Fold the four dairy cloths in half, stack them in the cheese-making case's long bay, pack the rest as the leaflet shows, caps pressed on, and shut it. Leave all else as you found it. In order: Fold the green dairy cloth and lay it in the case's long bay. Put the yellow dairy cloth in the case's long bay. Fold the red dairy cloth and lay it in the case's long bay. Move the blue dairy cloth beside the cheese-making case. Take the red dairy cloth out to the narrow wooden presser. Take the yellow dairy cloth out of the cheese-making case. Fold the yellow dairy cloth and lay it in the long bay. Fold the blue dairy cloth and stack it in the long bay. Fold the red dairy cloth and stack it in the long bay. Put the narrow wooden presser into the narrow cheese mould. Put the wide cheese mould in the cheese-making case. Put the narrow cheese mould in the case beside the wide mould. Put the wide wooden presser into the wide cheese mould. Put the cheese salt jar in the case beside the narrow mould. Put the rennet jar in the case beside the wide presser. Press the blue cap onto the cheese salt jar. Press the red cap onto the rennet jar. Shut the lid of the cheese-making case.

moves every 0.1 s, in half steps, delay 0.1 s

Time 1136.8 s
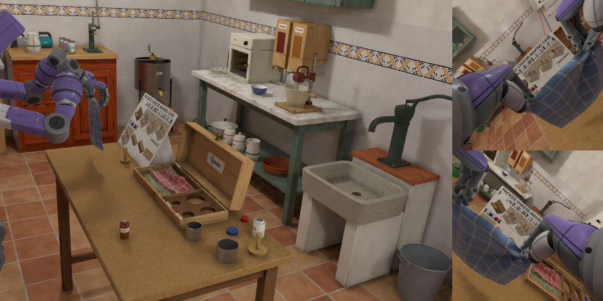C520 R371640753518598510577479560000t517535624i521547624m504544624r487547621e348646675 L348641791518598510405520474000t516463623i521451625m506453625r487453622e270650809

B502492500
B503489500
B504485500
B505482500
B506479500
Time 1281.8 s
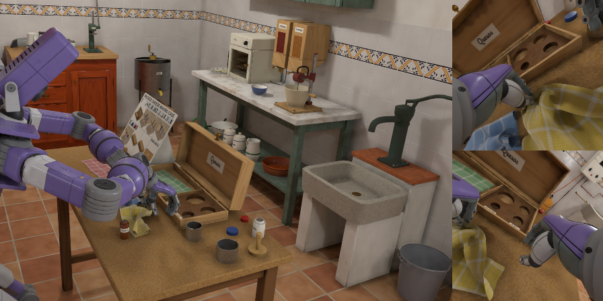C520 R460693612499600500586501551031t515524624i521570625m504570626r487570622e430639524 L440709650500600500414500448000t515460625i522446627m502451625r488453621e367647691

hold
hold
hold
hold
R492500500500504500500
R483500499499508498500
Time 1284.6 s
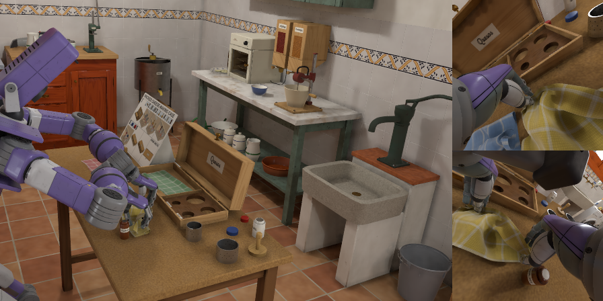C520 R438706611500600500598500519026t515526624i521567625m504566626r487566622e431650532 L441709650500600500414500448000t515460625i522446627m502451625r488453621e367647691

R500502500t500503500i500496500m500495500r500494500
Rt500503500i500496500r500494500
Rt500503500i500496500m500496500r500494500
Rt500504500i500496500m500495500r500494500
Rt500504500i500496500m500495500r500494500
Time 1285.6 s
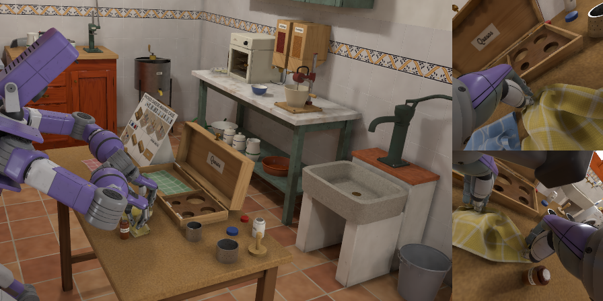C520 R438706611500600500598500519001t515537624i521555625m504552625r487548621e431651532 L441709650500600500414500448000t515460625i522446627m502451625r488453621e367647691

Rt500504500i500495500m500495500
Rt500505500i500494499
Rt500507500i500494498
Rt500509497m500496498
Rt502522492i498487495m500492496
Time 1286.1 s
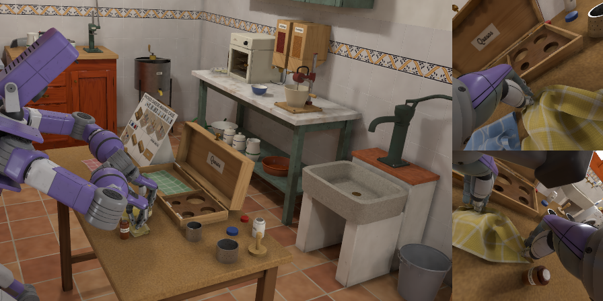C520 R438706611500600500598500519000t515537626i522551626m504549627r487547621e431651532 L441709650500600500414500448000t515460625i522446627m502451625r488453621e367647691

Rt503532484i497481491m501489493
Rt504536482i497478490m502489493
hold
hold
hold
R504494499500498500500 L495496497
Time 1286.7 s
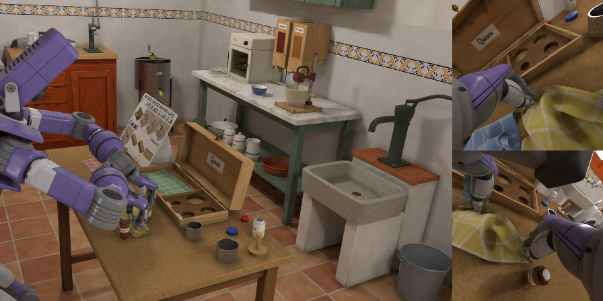C520 R438706611500600500598500519000t515539625i522550626m502547625r487547621e431651532 L441709650500600500414500448000t515460625i522446627m502451625r488453621e367647691

R506488498500496500500 L492488494
R510478497500492500500 L487480491
R513472494500490500500e501472483 L485472490e500480506
R512468492500488500500 L480468489
R512468492500488500500 L480466487
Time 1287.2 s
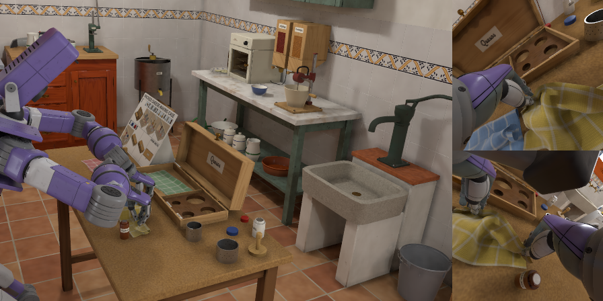C520 R440701610500600500597500525000t515539625i522550626m502547625r487547621e431647530 L438704649501600500414500448000t515460625i522446627m502451625r488453621e366645692

R512468490500488500500 L479466485
R507470489501488502500 L479466485
R505470490500488500500 L477468486
R505472488500490500500 L477468486
R505472488500490500500 L477470486
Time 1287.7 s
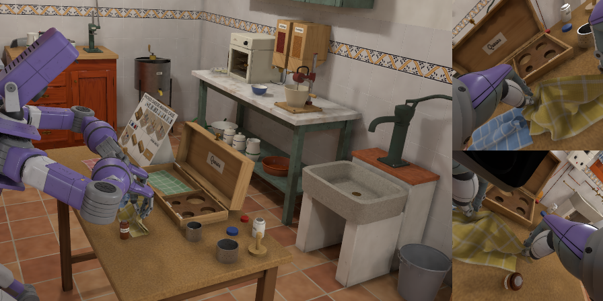C520 R442693608500600500593500536000t515539625i522550626m502547625r487547621e430641524 L432695645501600500414500448000t515460625i522446627m502451625r488453621e366641694

R504472486500488500500 L476468484
R502474487500488500500 L476468482e504480501
R498474488498490501500 L476468484e504478501
R497472488498492501500 L477470486
R495472489501492502500 L480468487
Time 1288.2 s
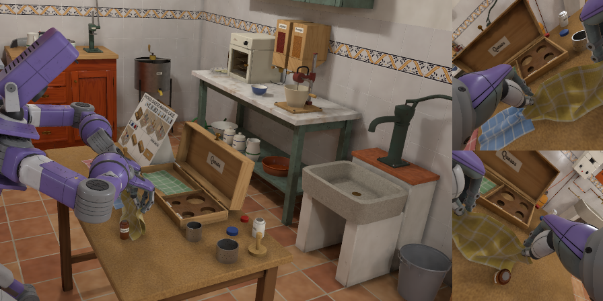C520 R442685604500600500589500545000t515539625i522550626m502547625r487547621e427637517 L425687641501600500414500448000t515460625i522446627m502451625r488453621e366637694

R495472489501494502500 L480468487
R493472490500494500500 L477466486
R493474492500494500500 L480470487
R494478493500494500500 L485474490
R496484495 L489482493
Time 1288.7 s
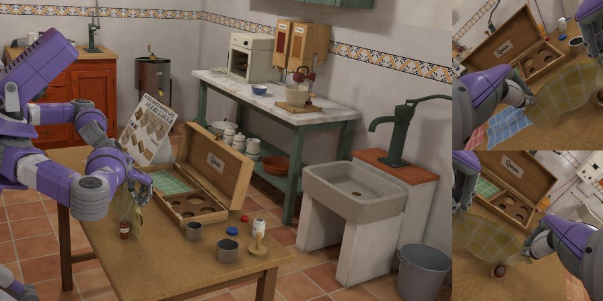C520 R441678602500600500586500550000t515539625i522550626m502547625r487547621e425633513 L420678638501600500414500448000t515460625i522446627m502451625r488453621e367634694

R497488497 L492488494
hold
hold
R500500500 L500500500
hold
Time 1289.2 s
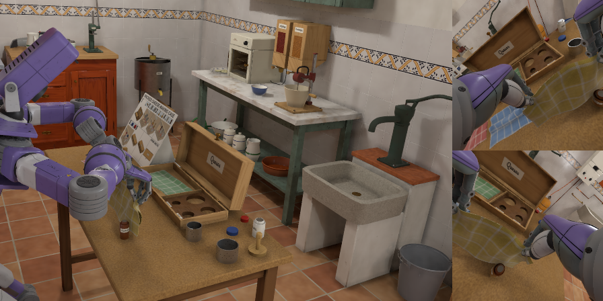C520 R440676601500600500586500551000t515539625i522550626m502547625r487547621e425632512 L418676637500600500414500448000t515460625i522446627m502451625r488453621e368632694

hold
hold
hold
hold
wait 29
R497506497 L497506497
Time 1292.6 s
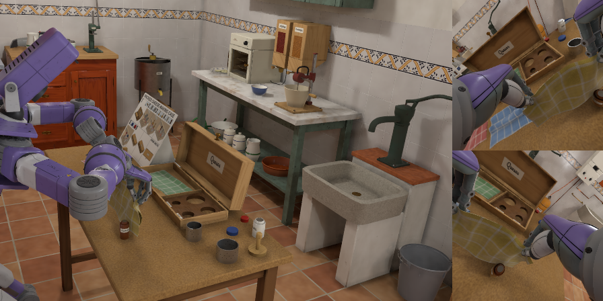C520 R440676601500600500586500551000t515539625i522550626m502547625r487547621e425632512 L418676637500600500414500448000t515460625i522446627m502451625r488453621e368632694

R493512492 L493512496
R493518490 L488518495e500504500
R493524490 L490522495
R501526496 L500524500
R512524505 L511526507
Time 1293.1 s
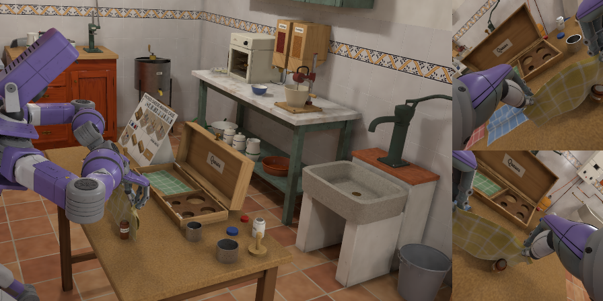C520 R439681599500600500586500551000t515539625i522550626m502547625r487547621e424634510 L416680636500600500414500448000t515460625i522446627m502451625r488453621e368634694

R522524512500498500500e506502513 L521524515
R525524515 L525524515
R528522517 L526524517
R525526515 L525524515
R525524515 L525524515
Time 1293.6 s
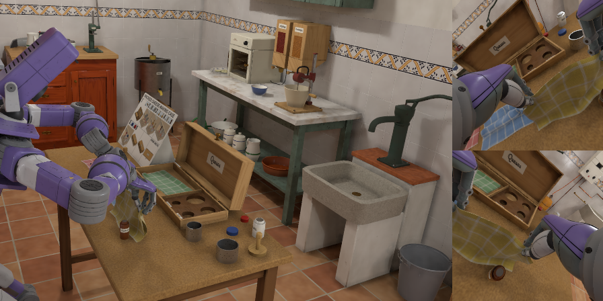C520 R445687602499600500586501552000t515539625i522550626m502547625r487547621e425635513 L422687639500600500414500448000t515460625i522446627m502451625r488453621e367637694

R525526515 L525526515
R523528514 L524528516
R523528514 L524528516
R523526514 L523526514
R525528513 L525528513
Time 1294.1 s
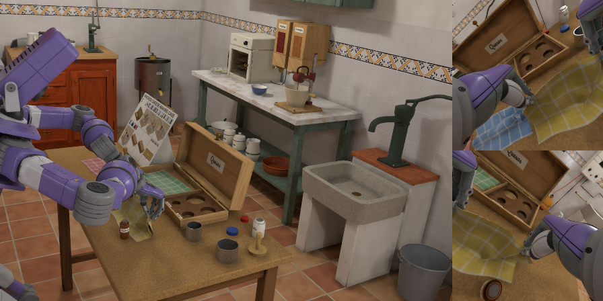C520 R451694606499600500586501552000t515539625i522550626m502547625r487547621e427639517 L429694643500600500414500448000t515460625i522446627m502451625r488453621e366640694

R523528514 L525528513e501506498
R523526514 L523526514
R523526514 L523526514
R523528514 L523528514
R523528514500500500500 L523528514498500501500
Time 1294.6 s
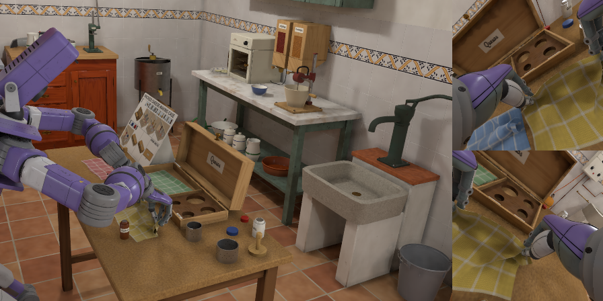C520 R457701610499600500586501552000t515539625i522550626m502547625r487547621e429642522 L435701647500600500414500448000t515460625i522446627m502451625r488453621e366643693

R523528514499500502500e509506522 L520528513499500502500
R520526511497500505500e509502522 L518526511497500505500
R515522510497500505500 L515522510497500505500
R511516507 L512516507497500503500
R507512504499500502500 L507512504
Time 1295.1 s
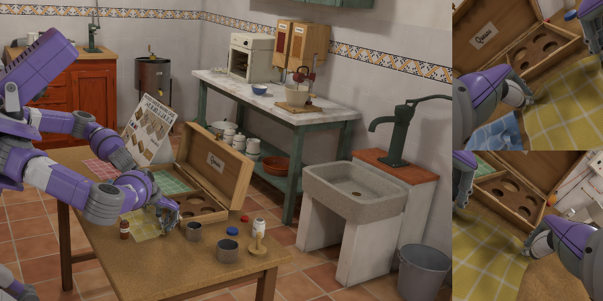C520 R462708613496600498585504552000t515539625i522550626m502547625r487547621e431644527 L440708650496600498414496448000t515460625i522446627m502451625r488453621e367646691

R504506501 L503506503498500501500
Rm503491495
hold
hold
R500502500
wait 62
L502502499502500499500
R502502501501500498500t503525488i498487494m502497497r500504501 L502502501t503474488i498516493m502504497r499496501
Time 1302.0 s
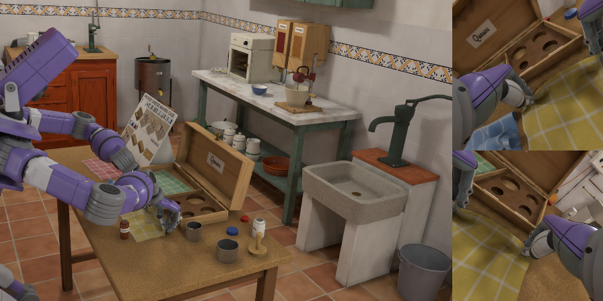C520 R463709613495600498586505552000t515539625i522550626m502547625r487547621e431645528 L441709650496600497414495448000t515460625i522446627m502451625r488453621e367647691

R505500503503500495500t501505496i499503499m501509500r499514501 L505502503503500497500t501495496i499500498m501491500r499486501
R505500503503500495500t500488499i499511499m501518500r500517500 L506502505503500495500t500512499i500488499m501483500r500482501
R503500503503500495500t500484500i499517500m500520501r500517500 L505502503503500495500t499516499i500485500m501485500r500486500
R502498501503500495500t500482501i499518499m501515500 L505498503502500493500t499518500i500486499m501487500r501492499
R502498501505500494500t500492501i500510500m501507500 L505498503502500493500t500508500i500494499m500494500r500495499
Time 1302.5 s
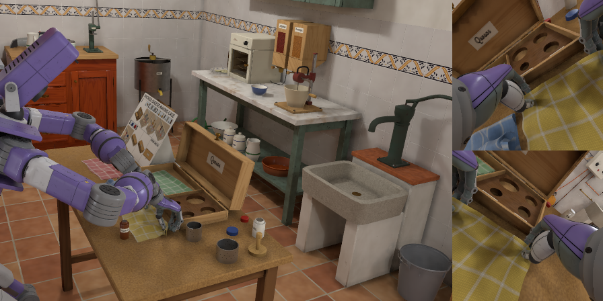C520 R464709614499600499586502552014t515532624i521560625m503562625r487563622e431645528 L442709651499600499414498448015t515467624i521437626m504437625r487437622e367647691

R503498503505500494500t500499500i500502500m501502500 L505498503505500494500i500500499r500496500
L505498503503500497500t500499501
R503500503501500498500 L505500503501500498500m500498501
L503500503
Rm500503501 Lm500496501
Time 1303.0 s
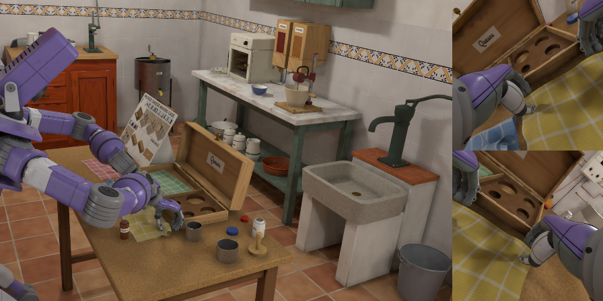C520 R465709614502600502586497551027t515525624i521569625m504567625r487568622e430646527 L443709651503600501414503448027t515475624i521432625m504434624r487431622e367647691

Lm500496501
Rm500504501 Lm500495501
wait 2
R498492499t500504500i500495500m500496500r500494499 L498492501t500494500i500503501m500503501r500505500
R493482496 L493482498m500504501e500484506
R485476490499498498500t500504500i500495500m500495500 L483476492501500498500i500504500m500506500r500505500
R476474482503496495500t500504500i500497500 L472476490503500495500t500496499i500503499m500502499r500503500
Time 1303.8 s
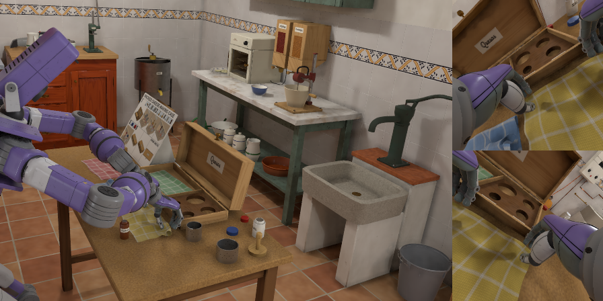C520 R464706614503600502586496551020t515529624i521564625m504564625r487563621e430645526 L442706651504600502415504448020t515470625i521434626m504436626r487435622e367646691

R467480474505494490500t500506499i500496499m500498499r500495500 L461480487506500492500t501490497i500507498m500503498
R459488466507492488500t500500501i500499500m500499500r501500500 L454486485507500489500t500499500i500502500m500500499
R456496465506490486500t500503499i500497499m500498499r500498500 L449494482509500487500t500502501
R454498466506490486500t501510497i500494498m500496499r500496500 L449500482509500487500m500499501e492508507
R454504466505492490500t500499500i500501500m500501500r500502500 L450506479507500489500e494510502
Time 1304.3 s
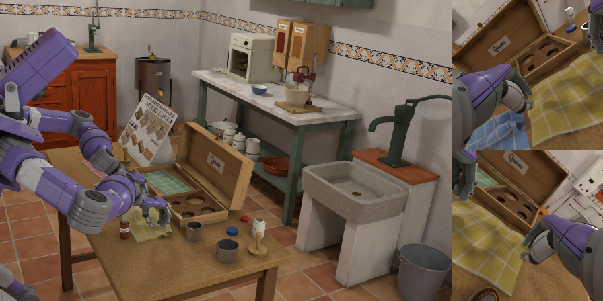C520 R454702606514599508581484557013t515533624i521560625m504561625r487561621e425644515 L431702647514599508415516449014t515467624i521438625m504438625r487438622e364646695

R455510469505494494500t500497501i500503501m500502501r500503500 L452510479504500493500t500501500e496514499
R462514476 L458514479
R467518479 L468518482
R478514483 L477514486
R485512490 L485510490
